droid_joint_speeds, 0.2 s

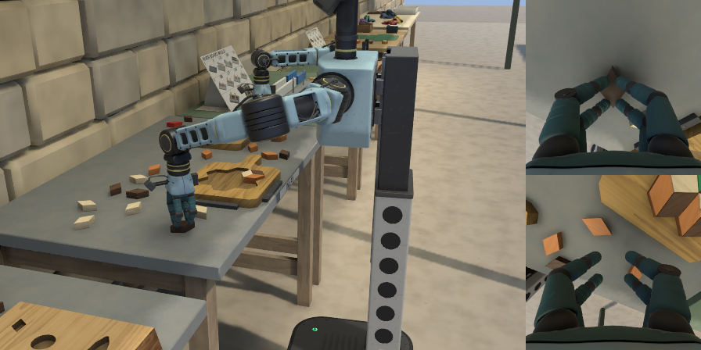R joints 80 88 -80 116 -90 90 -88, 392 -389 115, 0 1 -100, 44 -90 0, 31, tips 18 -23 131, 19 24 131, -19 24 131, -19 -24 131. L joints 108 73 -126 106 -90 70 -21, 435 364 32, 0 0 -100, 62 -79 0, 7, tips 19 11 130, 19 -12 130, -19 -12 129, -19 11 130. Torso joints 709. Base. Camera -93 1655 672, 22 -91 -35, -97 -23 -1

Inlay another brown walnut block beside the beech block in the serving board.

[-0.01, 0.01, -0.01, 0.01, -0.01, -0.02, 0.00, 0.72, 0.000, 0.000, 0.000, 0.000, 0.000, 0.000, 0.000, 0.000, 0.000, 0.000, 0.000, 0.000, -0.18, 0.12, 0.39, 0.09, -0.06, 0.25, -0.02, 1.00, 0.001, -0.006, 0.000, 0.000, 0.009, -0.001, 0.000, 0.008, 0.003, 0.000, -0.006, -0.004, 0.007, 0.000, 0.000, 0.00]
